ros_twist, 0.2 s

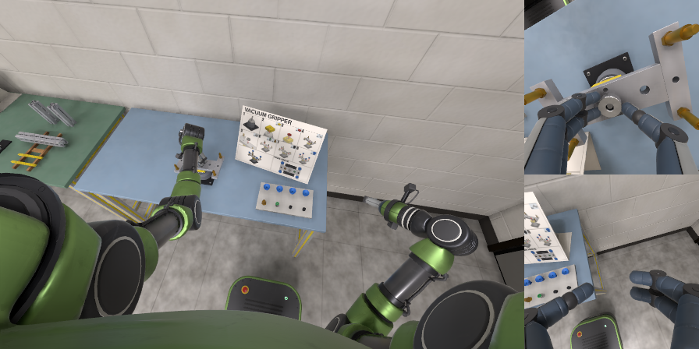R 443 -330 331, 59 -13 -80, -20 -98 1, 44, tips 0 -31 129, 12 30 131, -12 30 131. L 629 422 128, -2 -6 -100, 46 88 -6, 27, tips 0 22 143, 12 -24 147, -12 -21 146. Base. Camera 102 12 969, 51 9 -85, 18 -98 0

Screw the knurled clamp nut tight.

right_twist: {linear: {x: 0.000, y: 0.000, z: 0.000}, angular: {x: 0.00, y: 0.00, z: 0.00}}
right_gripper: {position: 0.044}
right_thumb: {thumb_x: 0.000, thumb_y: 0.000, thumb_z: 0.000}
right_index: {index_x: 0.000, index_y: 0.000, index_z: 0.000}
right_middle: {middle_x: 0.000, middle_y: 0.000, middle_z: 0.000}
left_twist: {linear: {x: 0.001, y: -0.003, z: 0.007}, angular: {x: 0.00, y: -0.01, z: 0.35}}
left_gripper: {position: 0.023}
left_thumb: {thumb_x: 0.000, thumb_y: -0.006, thumb_z: -0.004}
left_index: {index_x: 0.000, index_y: 0.000, index_z: 0.000}
left_middle: {middle_x: 0.000, middle_y: 0.006, middle_z: 0.000}
cmd_vel: {linear: {x: 0.000, y: 0.000}, angular: {z: 0.00}}
